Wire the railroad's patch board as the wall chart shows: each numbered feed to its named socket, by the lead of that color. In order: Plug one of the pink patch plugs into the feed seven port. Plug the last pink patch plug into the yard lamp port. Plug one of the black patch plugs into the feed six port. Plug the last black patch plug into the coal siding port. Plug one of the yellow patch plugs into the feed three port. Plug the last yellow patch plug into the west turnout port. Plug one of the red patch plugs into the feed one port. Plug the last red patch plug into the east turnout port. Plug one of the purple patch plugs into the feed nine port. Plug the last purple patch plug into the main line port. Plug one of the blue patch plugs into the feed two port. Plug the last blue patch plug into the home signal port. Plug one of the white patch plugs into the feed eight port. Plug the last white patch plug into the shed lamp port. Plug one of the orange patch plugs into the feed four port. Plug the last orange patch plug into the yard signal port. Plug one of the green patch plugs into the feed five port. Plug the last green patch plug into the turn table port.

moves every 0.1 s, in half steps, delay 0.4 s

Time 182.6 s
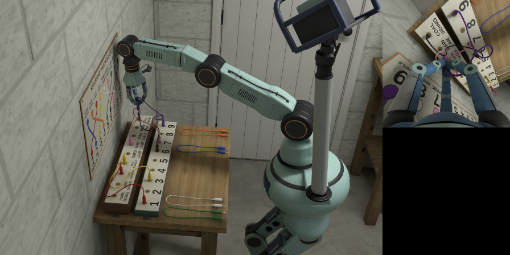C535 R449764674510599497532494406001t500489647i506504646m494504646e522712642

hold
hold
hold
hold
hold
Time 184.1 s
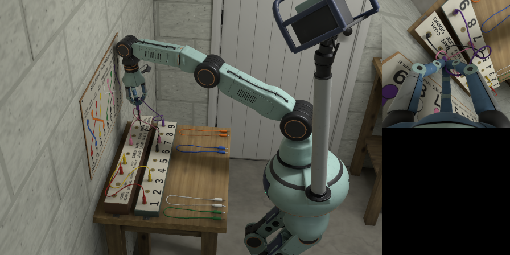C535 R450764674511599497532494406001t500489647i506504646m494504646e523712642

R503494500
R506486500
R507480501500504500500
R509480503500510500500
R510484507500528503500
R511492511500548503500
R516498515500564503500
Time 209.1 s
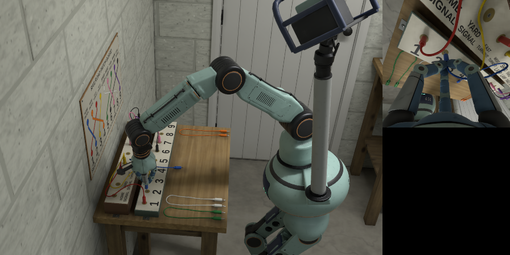C535 R465790578507598518492482598000t500493646i509506647m493499647e533688591

R501502501
hold
hold
R500504500
R499508499
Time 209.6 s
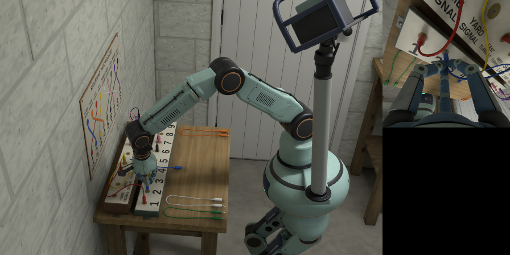C535 R466792579508598519492482598000t500493646i509506647m493499647e533688591

R499512499
R499514499
R499514499
R499516499
R500520500
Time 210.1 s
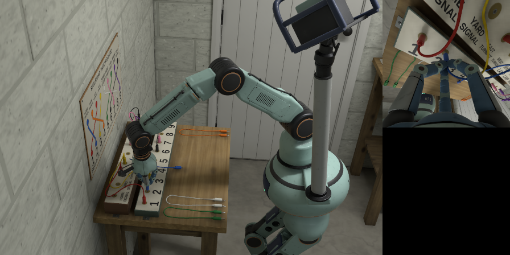C535 R466792579508598519492482598000t500494646i509506647m493499647e533689591

R500522500
R500522500
R501522501
R501526501
R497502500500500500500m521492486
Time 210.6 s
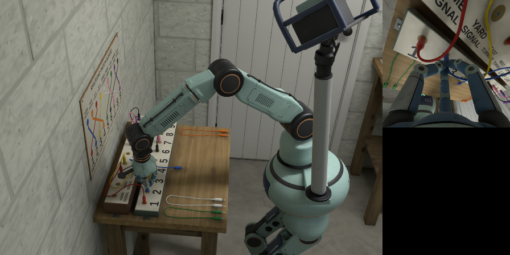C535 R465794578508598519492482598000t500494645i508506647m493499648e532690590

R500500500i482487489
hold
hold
hold
hold
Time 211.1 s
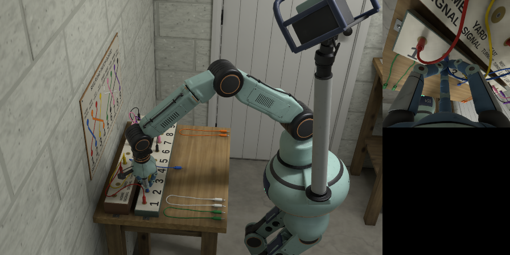C535 R465795578507598519492482598000t500494645i508507647m493499648e531690590

R501504501500500497500
R503502503
R501498501
hold
hold
Rt500496499i501500499m500505500
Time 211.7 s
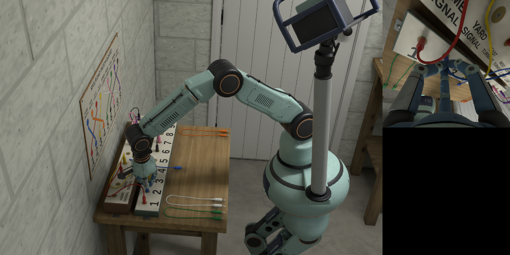C535 R465795578508598519491482598000t500494645i508506647m493499647e531690590

Ri503502500m499507500
Rt500496499i503502500m500508500
Rt500495499i503502500m500508500
Rt500493501i504502500m499507500
Rt500491502i502501500m496502500
Rt500492503i502500500m495500500
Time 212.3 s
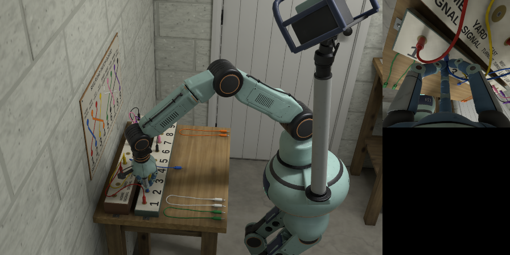C535 R465794579508598519491482598005t500491644i511508647m492503647e531690590

Rm494499500
Rm495500500
hold
hold
R500490500
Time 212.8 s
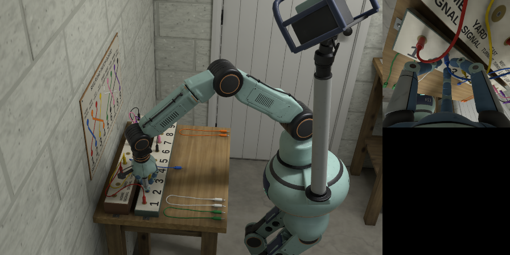C535 R465794579508598519491482598018t500480646i514509647m489508647e532690590

R500476500i500500499
R501452501
R501434501
R501426501
R503432503499494499500
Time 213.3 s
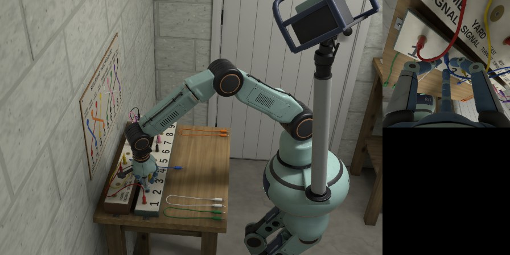C535 R465793579508598519491482598021t500479647i515509647m485509647e532690591

R509448508496478496500
R514468517491460494500
R525484529489444492500
R535492539487432490500
R540498547487428490500
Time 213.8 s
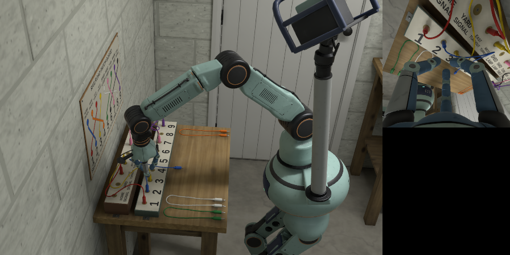C535 R466776579508598518487483598021t500479647i514509646m485509647e537683592

R545500552486428492500
R543502556487430493500
R542502557489430495500
R539506557489428497500
R536510557490430499500
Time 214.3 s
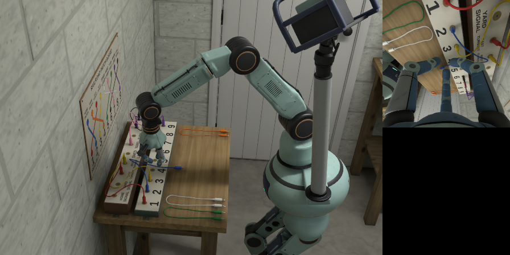C535 R475773589507599511435496576021t500479647i514509646m485509647e545674599

R532514556492432500500
R528518555492430503500
R523524551493430504500
R521530545494428506500
R516542532497436506500
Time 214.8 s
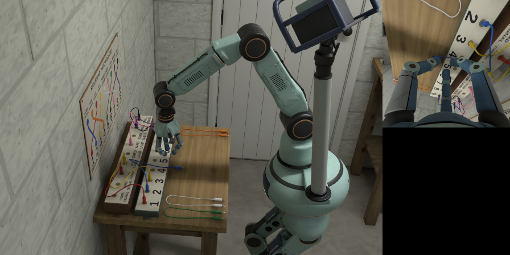C535 R485774604504600503402504520021t500479647i514509646m485509647e555666607

R513554521497448506500
R509564511499468504500
R504570504500484503500
R501566501
R497552503
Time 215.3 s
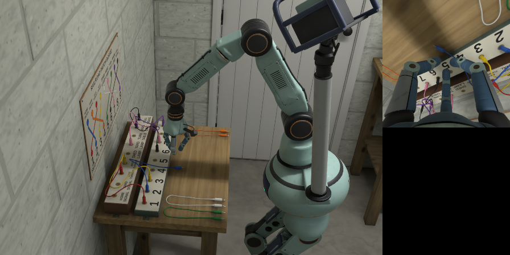C535 R491783615499600499409498459021t500479647i514509646m485509647e558664613

R496536504
R496522504501502501500
R497510503
hold
hold
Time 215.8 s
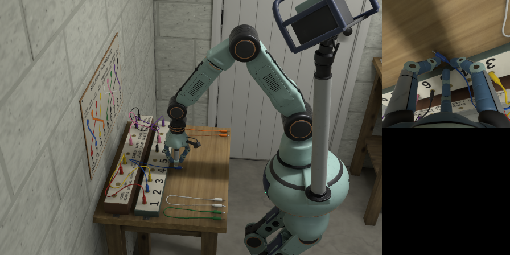C535 R492800616498600498414497449021t500479647i514509646m485509647e549670614

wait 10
R511506505
R520512511
R521514512
R520514511
R513518507
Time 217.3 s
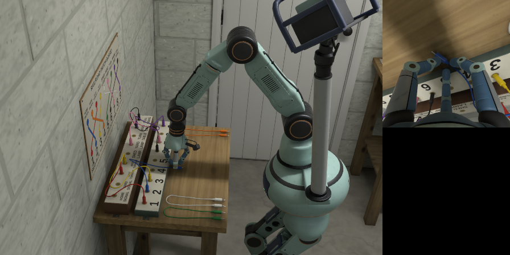C535 R491802617497600498413497450021t500479647i514509646m485509647e547671614

R503522503
R501520501
R500514500
hold
hold
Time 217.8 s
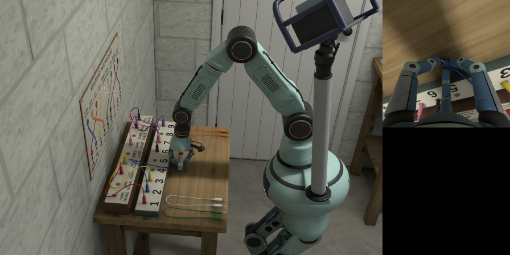C535 R496806619497600498413497450021t500479647i514509646m485509647e547672616

Rt500500499
hold
Ri496497500m504498500
hold
Ri496497500m504498500
Rt500500501i496498500m504498500
Ri495498500m504498500
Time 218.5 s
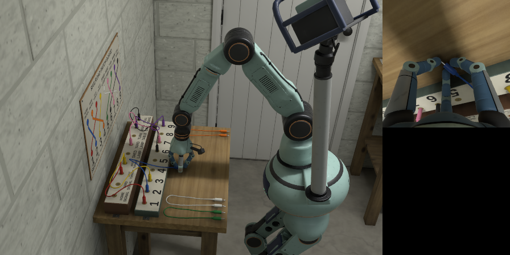C535 R496809619497600499413497450021t500479646i514509646m485509647e545673616

Ri495499500m505498500
Ri494499499m506498499
Ri491499497m508497497
Ri489498495m510496495
Ri489499495
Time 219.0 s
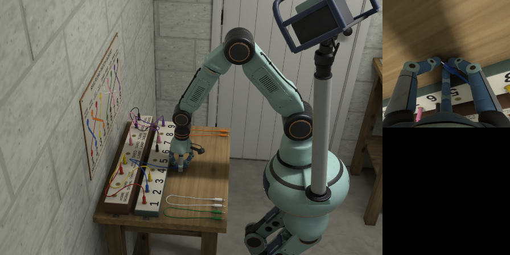C535 R496808619497600499413496450017t500479647i512506648m487507649e545673616

hold
Ri489500495
Rt500500499i488500495m508498497
hold
R500498500i488500495
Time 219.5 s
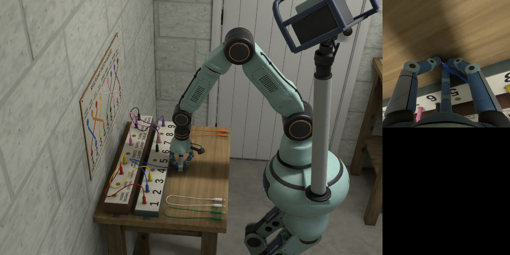C535 R496808619497600499413496450015t500479647i511506648m488506648e545673616

R501492501i488501495
R506484500
R513482498
R534486497
R552494495
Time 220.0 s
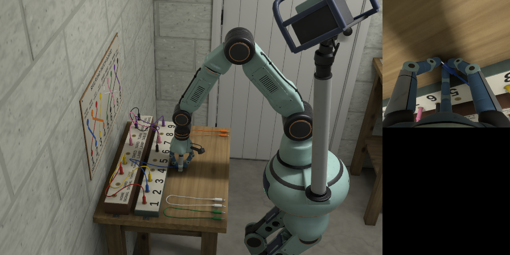C535 R496808619497600499413497450016t500479646i510506648m487505649e545673616

R555500495499500499500
R547504495
R528510497
R511514500
R503514500
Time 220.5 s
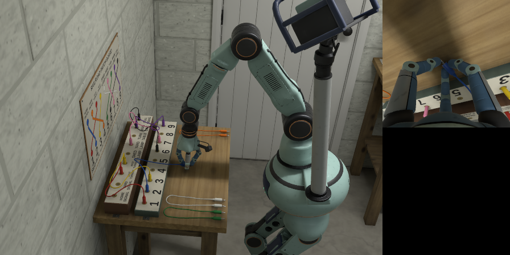C535 R504805619497600498413496450016t500479646i509508648m486505649e550669615

R500510500
hold
hold
hold
Rt500491501i504502500m498507500
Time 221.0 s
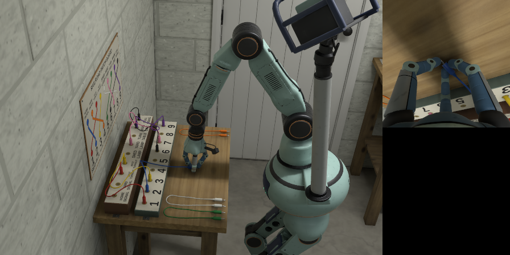C535 R510808618498600498413497450016t500479646i509508648m486505649e551668615

Rm500509500
Rt500491501i504502500m500509500
Rt500491500i504503500m499507499
Rt500491500i501501500m497500499
Rt500491500i499500500m499496499
Rt500490500i499498500m500494499
